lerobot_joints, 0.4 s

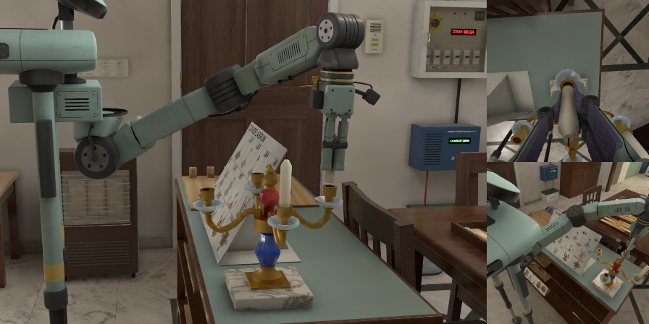R joints 20 118 87 48 69 111 -63, 640 -449 274, -3 0 -100, -17 -98 1, 17. Torso joints 617. Base. Camera 151 -1523 515, 27 94 -21, 96 -27 2
{"j1.pos": 19.7, "j2.pos": 117.7, "j3.pos": 86.8, "j4.pos": 48.3, "j5.pos": 68.8, "j6.pos": 110.5, "j7.pos": -62.9, "grip.pos": 14, "t1.pos": 616.9, "forward.pos": 0.0, "left.pos": 0.0, "turn_left.pos": 0.0}

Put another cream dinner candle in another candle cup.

{"j1.pos": 19.5, "j2.pos": 117.7, "j3.pos": 86.8, "j4.pos": 48.5, "j5.pos": 68.9, "j6.pos": 110.2, "j7.pos": -62.9, "grip.pos": 9, "t1.pos": 616.9, "forward.pos": 0.1, "left.pos": 0.0, "turn_left.pos": 0.0}
